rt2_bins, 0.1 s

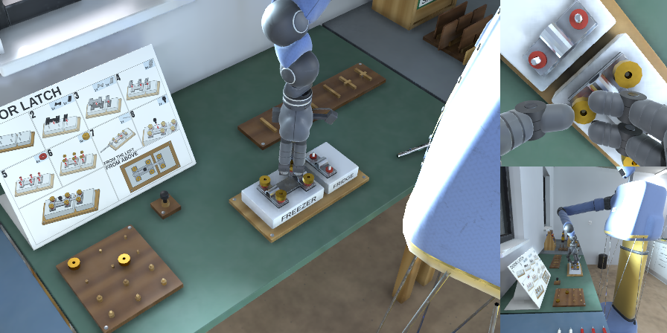R 500 -185 75, 0 0 -100, -40 92 0, 12, tips 0 -20 159, 15 13 161, -15 15 161. Base. Camera 48 766 1111, 36 -61 -71, -86 -52 1

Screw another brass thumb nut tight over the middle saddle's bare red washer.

0 128 128 128 128 127 91 255 128 128 128 128 128 128 128 128 128 128 128 128
